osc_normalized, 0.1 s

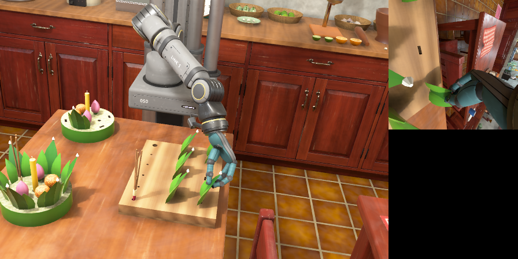R 654 230 90, 71 -27 -64, -1 92 -40, 1, tips 13 33 105, 18 46 106, 3 47 105. Camera 1451 230 678, -87 -6 -49, -12 99 9

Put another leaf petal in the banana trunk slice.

[-0.001, 0.003, 0.041, 0.000, 0.000, 0.000, 1.00, 0.000, 0.000, 0.000, 0.000, 0.000, 0.000, 0.000, 0.000, 0.000]
